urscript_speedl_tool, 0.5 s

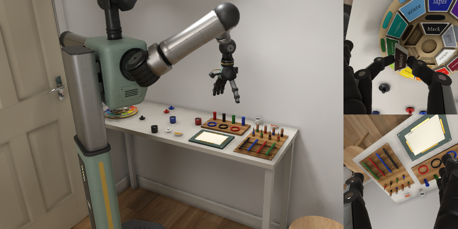R 235 523 1487, 0 100 0, -48 0 88, 126, tips 0 -75 145, 23 74 147, 0 74 147, -23 74 147. L -390 721 1979, 0 100 -4, 14 4 99, 18, tips 0 19 145, 23 -82 143, 0 -17 147, -23 -91 138. Base. Camera 797, -2 38 93, 100 6 0

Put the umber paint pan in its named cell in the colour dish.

speedl(in_tool([0.000, 0.000, 0.000, 0.00, 0.00, 0.00]), a=5) # right
rq_move(0) # right
set_thumb([0.000, 0.000, 0.000]) # right
set_index([0.000, 0.000, 0.000]) # right
set_middle([0.000, 0.000, 0.000]) # right
set_ring([0.000, 0.000, 0.000]) # right
speedl(in_tool([0.043, 0.045, 0.045, 0.00, 0.02, 0.78]), a=5) # left
rq_move(247) # left
set_thumb([0.000, 0.000, 0.000]) # left
set_index([0.000, 0.000, 0.000]) # left
set_middle([0.000, 0.000, 0.000]) # left
set_ring([0.000, 0.000, 0.000]) # left
set_base([0.000, 0.000, 0.000])
